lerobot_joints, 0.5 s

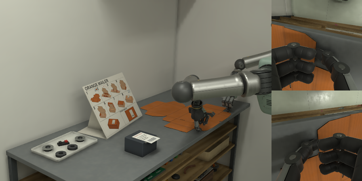R joints 104 60 -122 102 -57 21 36, 495 -286 16, -5 37 -93, -12 92 37, 0, tips 0 0 146, 23 11 108, 0 11 109, -23 11 108. L joints 78 53 -89 123 -66 -5 75, 435 125 17, 5 -36 -93, -13 92 -37, 0, tips 0 2 146, 23 -11 109, 0 -11 108, -23 -11 109. Torso joints 658. Base. Camera -544 1648 721, 67 -69 -27, -71 -70 2
{"right_j1.pos": 104.3, "right_j2.pos": 59.9, "right_j3.pos": -121.9, "right_j4.pos": 101.9, "right_j5.pos": -56.8, "right_j6.pos": 20.9, "right_j7.pos": 35.7, "right_grip.pos": 0, "right_thumb_x.pos": 0.0, "right_thumb_y.pos": -0.4, "right_thumb_z.pos": 145.7, "right_index_x.pos": 23.0, "right_index_y.pos": 10.8, "right_index_z.pos": 108.0, "right_middle_x.pos": 0.0, "right_middle_y.pos": 11.5, "right_middle_z.pos": 108.6, "right_ring_x.pos": -23.0, "right_ring_y.pos": 10.8, "right_ring_z.pos": 108.0, "left_j1.pos": 78.1, "left_j2.pos": 52.9, "left_j3.pos": -88.6, "left_j4.pos": 122.8, "left_j5.pos": -65.9, "left_j6.pos": -5.1, "left_j7.pos": 74.7, "left_grip.pos": 0, "left_thumb_x.pos": 0.0, "left_thumb_y.pos": 2.1, "left_thumb_z.pos": 145.8, "left_index_x.pos": 23.0, "left_index_y.pos": -11.4, "left_index_z.pos": 108.7, "left_middle_x.pos": 0.0, "left_middle_y.pos": -11.0, "left_middle_z.pos": 108.2, "left_ring_x.pos": -23.0, "left_ring_y.pos": -11.4, "left_ring_z.pos": 108.7, "t1.pos": 658.4, "forward.pos": 0.0, "left.pos": 0.0, "turn_left.pos": 0.0}

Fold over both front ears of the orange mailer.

{"right_j1.pos": 103.8, "right_j2.pos": 59.4, "right_j3.pos": -121.4, "right_j4.pos": 102.7, "right_j5.pos": -56.4, "right_j6.pos": 20.3, "right_j7.pos": 36.9, "right_grip.pos": 0, "right_thumb_x.pos": 0.0, "right_thumb_y.pos": -4.0, "right_thumb_z.pos": 147.0, "right_index_x.pos": 23.0, "right_index_y.pos": 10.9, "right_index_z.pos": 107.9, "right_middle_x.pos": 0.0, "right_middle_y.pos": 11.7, "right_middle_z.pos": 108.5, "right_ring_x.pos": -23.0, "right_ring_y.pos": 10.9, "right_ring_z.pos": 107.9, "left_j1.pos": 78.0, "left_j2.pos": 51.4, "left_j3.pos": -88.6, "left_j4.pos": 122.0, "left_j5.pos": -66.1, "left_j6.pos": -5.3, "left_j7.pos": 75.4, "left_grip.pos": 0, "left_thumb_x.pos": 0.0, "left_thumb_y.pos": 4.5, "left_thumb_z.pos": 147.8, "left_index_x.pos": 23.0, "left_index_y.pos": -11.6, "left_index_z.pos": 108.9, "left_middle_x.pos": 0.0, "left_middle_y.pos": -10.9, "left_middle_z.pos": 108.2, "left_ring_x.pos": -23.0, "left_ring_y.pos": -11.6, "left_ring_z.pos": 108.9, "t1.pos": 657.6, "forward.pos": 0.0, "left.pos": 0.0, "turn_left.pos": 0.0}
